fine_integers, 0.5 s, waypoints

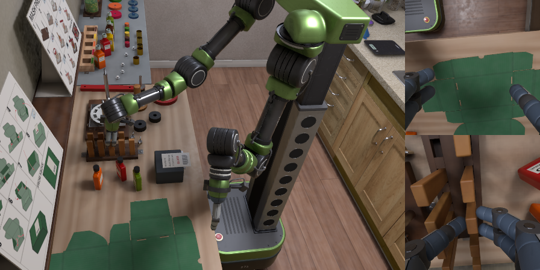R 670 36 103, 14 0 -99, 0 100 0, 11, tips 0 -15 145, 12 13 147, -12 14 147. L 342 510 263, 0 0 -100, 17 99 0, 90, tips 0 54 145, 12 -53 147, -12 -53 147. Base. Camera 550 1103 1170, -17 -70 -69, -98 15 9
66986,3603,10257,-76,30013,-36,1148,0,-1524,14531,1151,1294,14703,-1152,1374,14678,34174,51011,26251,2720,31289,-30,9019,0,5429,14523,1151,-5300,14679,-1152,-5300,14679,0,0,0

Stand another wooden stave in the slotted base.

66831,3600,12912,-78,30011,-32,0,0,-521,14163,1151,527,14433,-1152,653,14410,34169,50993,26263,2720,31289,-17,9009,0,5456,14520,1152,-5304,14607,-1152,-5304,14607,-6,-12,1
